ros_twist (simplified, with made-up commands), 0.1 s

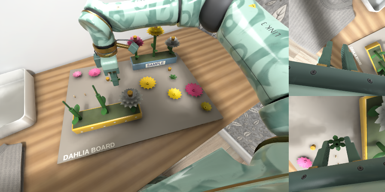R 545 -59 885, 0 0 -100, -99 15 0, 34. L 380 342 1031, 0 0 -100, 61 -79 0, 21. Base. Head -24 54. Camera 195 -30 1227, 54 -24 -81, -41 -91 0

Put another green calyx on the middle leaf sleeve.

right_twist: {linear: {x: -0.097, y: 0.173, z: 0.133}, angular: {x: 0.00, y: 0.00, z: 0.00}}
right_gripper: {position: 0.031}
left_twist: {linear: {x: 0.000, y: 0.000, z: 0.000}, angular: {x: 0.00, y: 0.00, z: 0.00}}
left_gripper: {position: 0.021}
cmd_vel: {linear: {x: 0.000, y: 0.000}, angular: {z: 0.00}}
head: {pan: 0.00, tilt: 0.00}
